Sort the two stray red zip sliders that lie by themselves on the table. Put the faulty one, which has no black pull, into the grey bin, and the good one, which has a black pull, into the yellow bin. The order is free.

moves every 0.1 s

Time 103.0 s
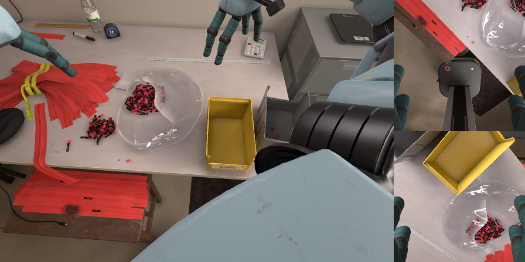C558 R521572357500600500425500434111t519434631i519566631m481566631r481434631e590543325 L425564316500600500575500566112t519566631i519434631m481434631r481566631e410527243

R502501499 L502501499
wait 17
R502501500500499500500t500501500i500499500m500499500r500501500 L502501499500499500500t500499500i500501500m500501500r500499500
R500501498500495500500t500512500i500488500m500488500r500512500 L499503501501495501500t500488500i500512500m500512500r500488500
R497501497500489500500 L496505502502489501500r500488500
R492500495500481500500t500511499i500489499m500489499r500511499 L491509504504482501500t500489500i500511500m500511500r500489500
R488500493500475500500t500511499i500490499m500490499r500510499 L488511506505476501500t500489500i500511500m500511500r500489500
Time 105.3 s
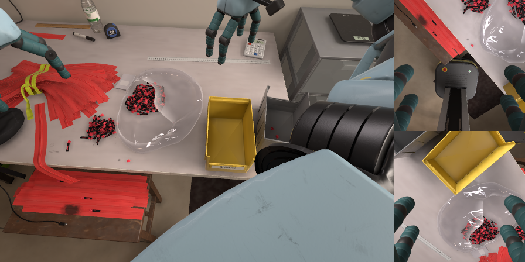C558 R520572357501600500431500427092t519446631i519554631m481554631r481446631e589542326 L423565317499600502569499573093t519554631i519445631m481445631r481555631e409528243

R485499491500470501500t500512496i500489498m500489498r500511498 L485514508506471501500t500489497i500511499m500511499r500489499
R483499490500467501500t500513489i500488492m500488492r500512492 L483515509506468501500t500489493i500511495m500511495r500489495
R483499490500465501500t500518482i500486486m500486486r500514486 L482516509507466501500t500485485i500511488m500511488r500488488
R483499491500464500500t500514485i500484483m500484483r500516483 L482516509508466501500t500485483i500516482m500516482r500484482
R483499490500464500500t500510489i500487486m500487486r500513486 L482516509508466500500t500488487i500514485m500514485r500486485
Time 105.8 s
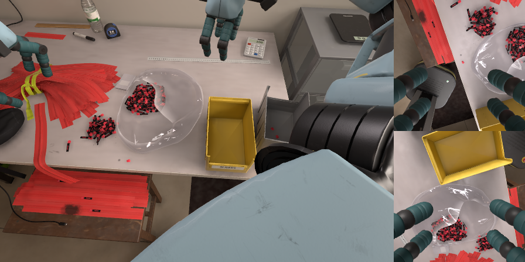C558 R513572353500600500469500405048t519470615i519535619m481535619r481465619e585537328 L416571320496600509533493594053t519532618i519463622m481463622r481536622e407530241

R483499490500464500500t500508494i500490490m500490490r500510490e479476509 L482516509508466499500t500492491i500511488m500511488r500490488
R482499490499465501500t500509497i500491494m500491494r500509494 L482516509509466498500t500492496i500509493m500509493r500491493
R483499490499465500500t500504499i500491497m500491497r500509497 L483516509509466498500t500491498i500508496m500508496r500492496
R483499491500465501500t500505500i500494499m500492499r500506499 L483516509509466497500t500495499i500509498m500509498r500491498
R483499490500464501500t500506498i500495497m500495497r500505497 L482516509509466497500t500496500i500504499m500504499r500495499
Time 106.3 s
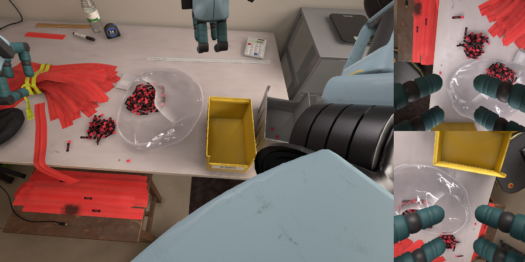C558 R505571350501600500517500401024t519480609i519520609m481520609r481479609e581532330 L409577325492598518487481597024t519519609i519479609m481479609r481521609e405533239

R482499490500464501500t500503500i500497500m500497500r500503500 L482516509510466496500t500498499i500503498m500503498r500497498
R482499490500464500500t500504497i500492496m500492496r500508496 L482516509510466496500t500494497i500507495m500507495r500493495
R483499490500464500500t500499501i500499501m500499501r500501501e473481508 L482516509510467495500t500498499i500503499m500503499r500497499
R483499490500464500500m500501501e473481507 L482516509510467494500t500497498i500506497m500506497r500494497
R483499491500465501500e472483507 L482516509511467494500t500503502i500498503m500498503r500502503
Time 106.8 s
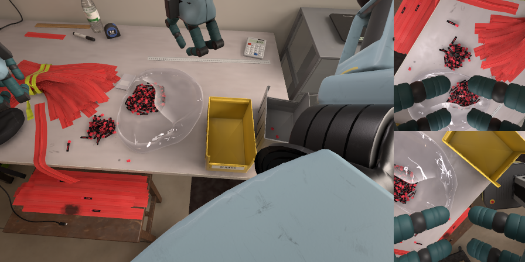C558 R497570346500600500561500421016t519484609i519516608m481515608r481484608e575527332 L400583329489596526444472578013t519515607i519485607m481485607r481515607e403536238

R483499491500465501500e472484507 L482516509511467493500
R483499490499465501500 L482516509511467493500
R482499490500464500500 L482516509512467492500r500502501
R482499491500464500500 L482516509512468492500
R483499491500465500500 L483516508512468491500
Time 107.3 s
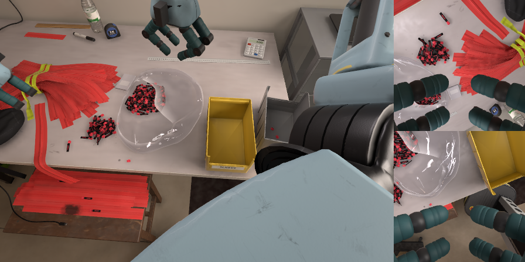C558 R489570342500600500591500459018t519483609i519517609m481517609r481483609e568524334 L393589333485593534414471541018t519518609i519483609m481483609r481517609e401540237

R484499491500467501500 L482516508512468490500
R486500491500469501500 L483516508512469490500
R488500493500474501500 L484515508512471490500
R491500494500480500500 L486513508511474491500
R495500497499488500500 L488511506510478492500
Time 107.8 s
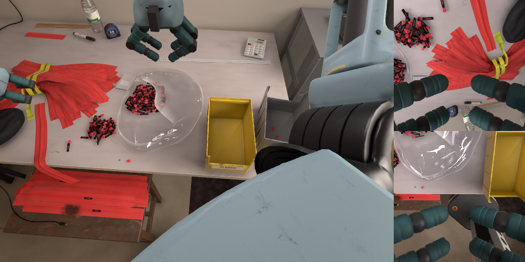C558 R483569339500600501600500498018t519483609i519517609m481517609r481483609e563523335 L385595337482589541402480499019t519518609i519483609m481483609r481517609e401545237

Re484493501 L492509504508483494500
L496506502505489496500
R503501499500499501500
hold
L502500499
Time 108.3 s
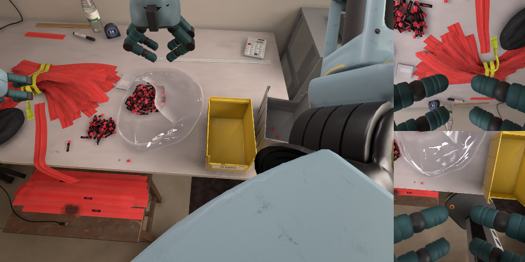C558 R482569339500600500600500503018t519483609i519517609m481517609r481483609e562522335 L382597338480587544402487483019t519518609i519483609m481483609r481517609e401547236

hold
hold
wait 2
R504501500 L504500498
R505501500
L504500498
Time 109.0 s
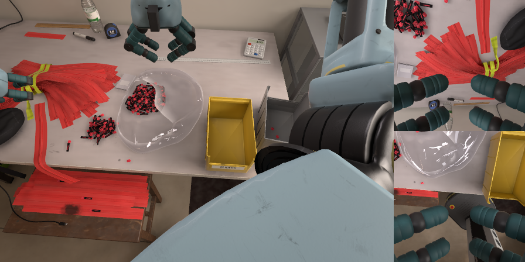C558 R482569339499600500600501503018t519483609i519517609m481517609r481483609e562522335 L382597338480587545402487482019t519518609i519483609m481483609r481517609e400547236

hold
L503500498
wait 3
R503503500 L503502499
R503507500e486500502 L503506499e503507504
R502513500e486506502 L502512499e503513504
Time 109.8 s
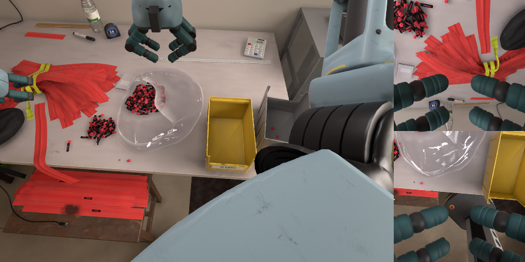C558 R483569339500600500600500503018t519483609i519517609m481517609r481483609e563522335 L383598338480587545402487482019t519518609i519483609m481483609r481517609e400547236

R502519500e486513501 L502518499e503520504
R502525500e486520501 L502524499e503527504
R502530500e487525502 L502530499e503533504
R503534500e487527503 L502534499e503535504
R503533500e487526503 L503533498e503534504
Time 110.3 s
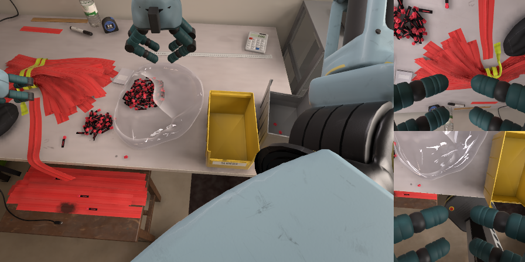C558 R483569339500600500600500503018t519483609i519517609m481517609r481483609e563523335 L382598338480587545402487482019t519518609i519483609m481483609r481517609e400548236

R503532500e487524502 L503531498e502532503
R502530499e487524502 L503529498e502532503
R502528499e487524502 L502527498e503531504
R502529499e487524502 L502528499e503531504
R502528500e487524502 L502527499e503531504
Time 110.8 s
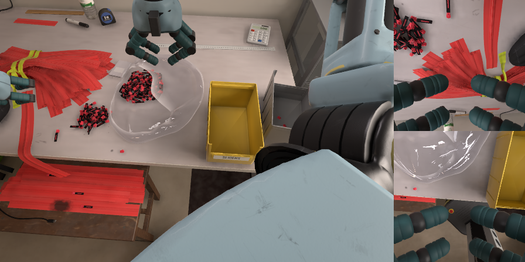C558 R482571339500600500600500503018t519483609i519517609m481517609r481483609e562523335 L382599338480587545402487482019t519518609i519483609m481483609r481517609e400547236

R502528500e487523502 L502527499e503531504
R503527500e487522502 L502526499e503530504
R503525500e487521501 L502524499e503528504
R503526500e487523501 L502526499e503530504
R502529500e487525502 L503529499e503533503
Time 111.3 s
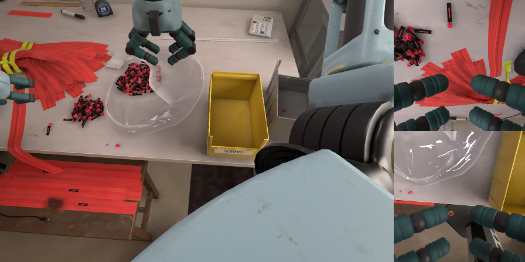C558 R482571339500600500600500503018t519483609i519517609m481517609r481483609e562522335 L382599338480587545402487482019t519518609i519483609m481483609r481517609e400547237

R502530500e487525502 L503529499e502532503
R502530500e487524502 L502529499e502532503
R502527500e488523501 L502527498e502530503
R502528499e488524501 L502527498e502531503
R502529499e488526502 L502529498e502533503
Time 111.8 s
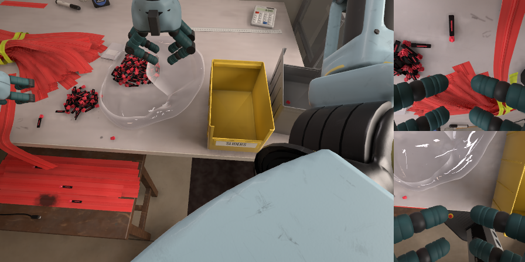C558 R482570339500600500600500503018t519483609i519517609m481517609r481483609e562522335 L382599338480587545402487482019t519518609i519483609m481483609r481517609e400547237

R502530500e488526502 L502528499e503533504
R502530500e488526502 L502529499e503533504
R502529500e488525501 L502528499e503532504
R502526500e488525501 L502525499e502531503
R502521500e488521501 L502520499e502527503
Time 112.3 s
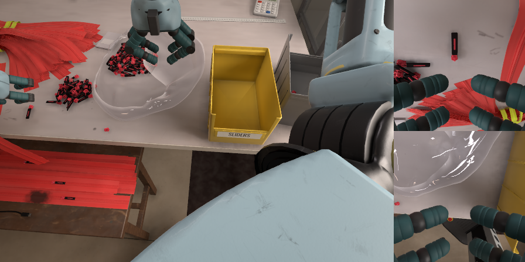C558 R482570339500600500600500503018t519483609i519517609m481517609r481483609e561523335 L382599338480587544402487482019t519518609i519483609m481483609r481517609e400548237

R502515500e488514501 L502514499e502520503
hold
hold
hold
hold
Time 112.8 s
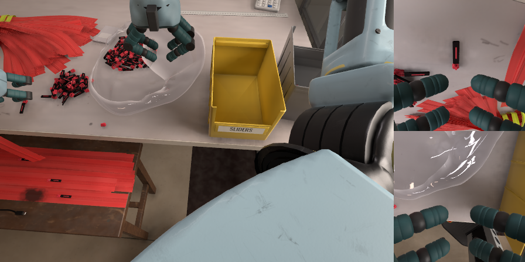C558 R482569339500600500600500503018t519483609i519517609m481517609r481483609e561522335 L382597338480587545402487482019t519518609i519483609m481483609r481517609e400546237

L500510505499501498500
L499518511498501495500
L499524514498501494500
L500524512498501495500
L501518506
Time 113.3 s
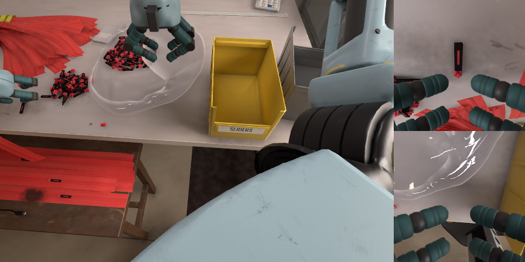C558 R482569339500600500600500503018t519483609i519517609m481517609r481483609e561522335 L381604343486589543402492484019t519518609i519483609m481483609r481517609e405550243

hold
L502505499
hold
hold
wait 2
L503500497501500500500
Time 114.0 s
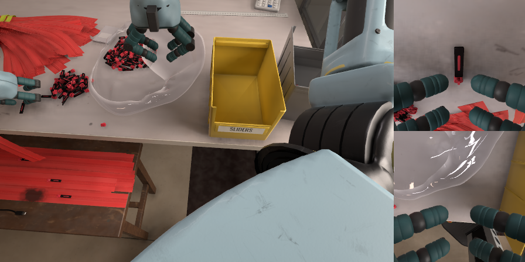C558 R482569339500600500600500503018t519483609i519517609m481517609r481483609e561522335 L381606343487590542402493484019t519518609i519483609m481483609r481517609e406551244

L503501497501500499500
L502502497
L502504497
L502505497
L503505497
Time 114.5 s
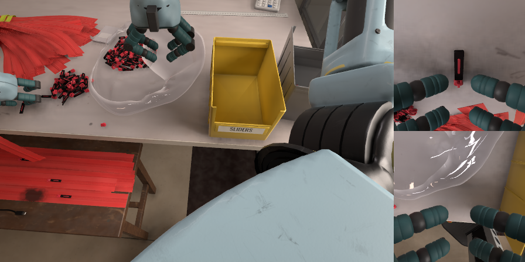C558 R482569339500600500600500503018t519483609i519517609m481517609r481483609e561522335 L381607343488589543401494484019t519518609i519483609m481483609r481517609e406552244

L503505498
L503505498
L503506498
L502500498
hold
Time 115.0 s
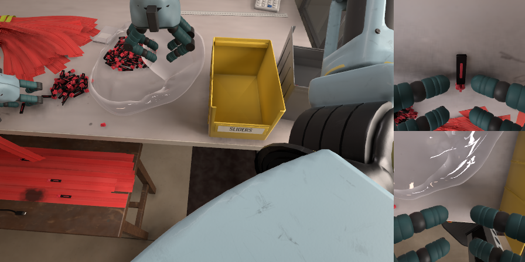C558 R482569339499600500600501503018t519483609i519517609m481517609r481483609e561522335 L381608343488589543401494484017t519518609i519484608m481483609r481517609e406552244

Li500498502
Li500498502
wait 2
Lt500498500i500501501m500503500r500498500
Lt500495500i500505501m500505500r500495500
Li500505500m500505500
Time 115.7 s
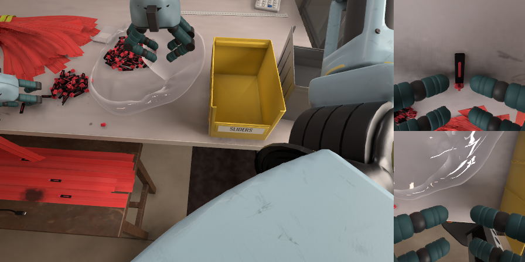C558 R482569339500600500600500503018t519483609i519517609m481517609r481483609e561522335 L381607343488589543401494484015t519516609i519484609m481485609r481516609e406552244

Lt500495500i500505500m500505500r500495500
Lt500495500i500505500m500505500r500495500
Lt500495500i500505500m500505500r500495500
Lt500495500i500505500m500505500r500495500
Lt500501500i500499500m500505500r500495500
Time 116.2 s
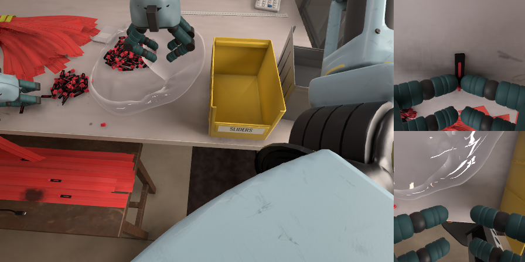C558 R482569339500600500600500503018t519483609i519517609m481517609r481483609e561522335 L381608343488589543401494484001t519508609i519491609m481492609r481509609e406552244

Lt500499499i500501499m500501499r500499499
Lt500498498i500504498m500502498r500498498
Lt500497498i500504497m500502497r500498497
Li500504498
L502501497
hold
hold
Lm500502499
L502502498
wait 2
L502499498
